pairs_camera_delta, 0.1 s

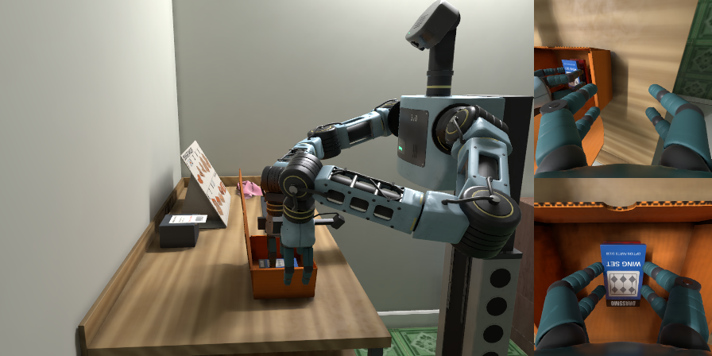R 31 219 1060, 2 97 22, 7 22 -97, 49, tips 19 -32 130, 19 33 131, -19 33 131, -19 -32 131. L 57 179 847, -2 82 57, 6 57 -82, 67, tips 19 41 131, 19 -42 131, -19 -42 131, -19 42 131. Base. Camera 490, -1 -98 -22

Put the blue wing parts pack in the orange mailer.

R: position x=+0 y=+17 z=+5 rotation rx=-0.2 ry=-0.2 rz=+0.4 grip=-14 thumb thumb_x=+0 thumb_y=+12 thumb_z=-2 index index_x=+0 index_y=-20 index_z=-5 middle middle_x=+0 middle_y=-20 middle_z=-5 ring ring_x=+0 ring_y=+19 ring_z=-5 | L: position x=+0 y=+0 z=+0 rotation rx=+0.1 ry=+0.0 rz=+0.0 grip=+1 thumb thumb_x=+0 thumb_y=+0 thumb_z=+0 index index_x=+0 index_y=+0 index_z=+0 middle middle_x=+0 middle_y=+0 middle_z=+0 ring ring_x=+0 ring_y=+1 ring_z=+0 | base forward=+0 left=+0 turn_left=+0.0
